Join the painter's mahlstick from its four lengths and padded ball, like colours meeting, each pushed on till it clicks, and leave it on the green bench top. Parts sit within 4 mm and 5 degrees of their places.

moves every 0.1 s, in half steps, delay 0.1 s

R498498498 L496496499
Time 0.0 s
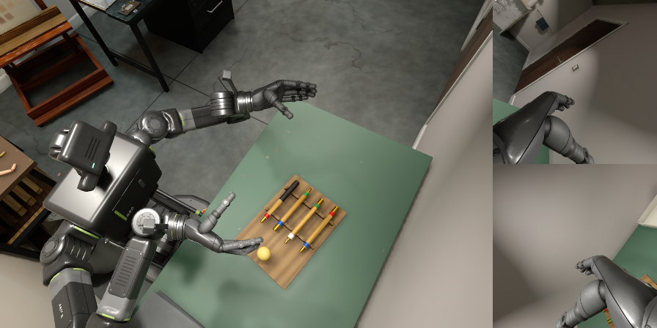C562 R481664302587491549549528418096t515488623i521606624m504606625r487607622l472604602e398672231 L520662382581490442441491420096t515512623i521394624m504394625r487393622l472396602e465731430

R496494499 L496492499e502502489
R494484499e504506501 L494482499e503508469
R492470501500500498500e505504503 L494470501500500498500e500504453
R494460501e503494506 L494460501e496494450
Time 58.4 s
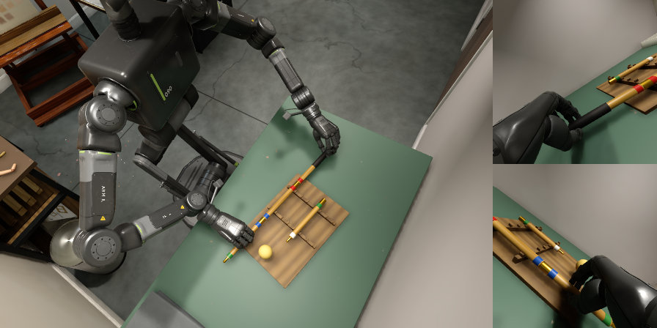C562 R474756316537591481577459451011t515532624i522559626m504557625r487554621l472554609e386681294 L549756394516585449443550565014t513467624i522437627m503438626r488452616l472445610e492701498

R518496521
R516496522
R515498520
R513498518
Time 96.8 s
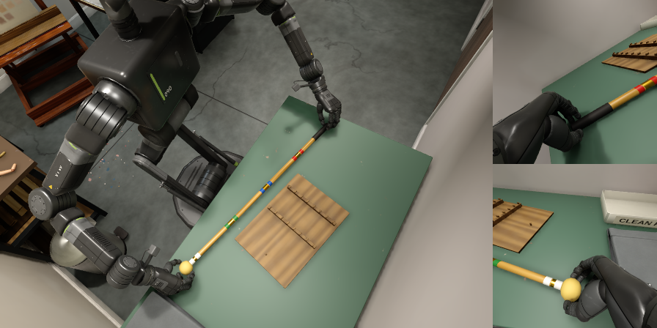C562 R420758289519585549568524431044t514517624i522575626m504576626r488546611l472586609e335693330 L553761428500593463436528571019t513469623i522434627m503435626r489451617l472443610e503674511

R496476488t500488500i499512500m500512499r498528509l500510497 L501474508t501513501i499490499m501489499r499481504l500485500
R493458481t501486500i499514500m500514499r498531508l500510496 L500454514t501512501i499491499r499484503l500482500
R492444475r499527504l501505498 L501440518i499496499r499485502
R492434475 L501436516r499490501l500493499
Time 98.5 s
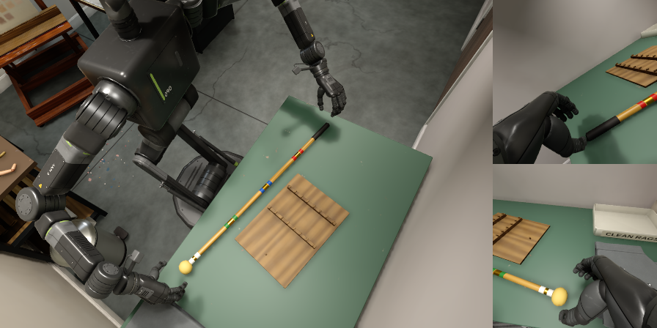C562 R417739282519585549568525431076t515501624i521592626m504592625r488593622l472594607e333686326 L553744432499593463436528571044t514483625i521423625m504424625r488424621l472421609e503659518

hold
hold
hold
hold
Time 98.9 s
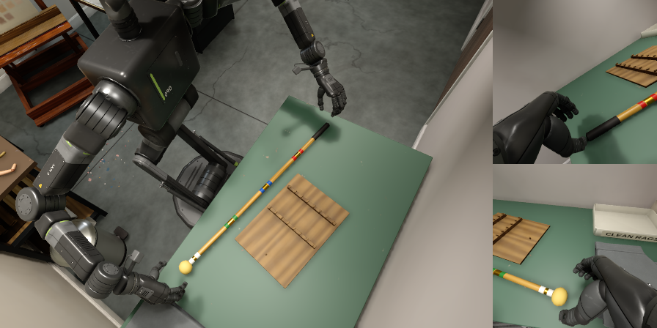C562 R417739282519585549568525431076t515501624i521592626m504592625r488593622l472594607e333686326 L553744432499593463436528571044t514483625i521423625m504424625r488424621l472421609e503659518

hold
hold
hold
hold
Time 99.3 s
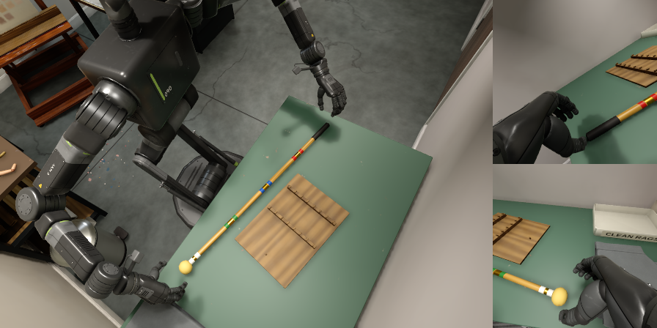C562 R417739282519585549568525431076t515501624i521592626m504592625r488593622l472594607e333686326 L553744432499593463436528571044t514483625i521423625m504424625r488424621l472421609e503659518

done
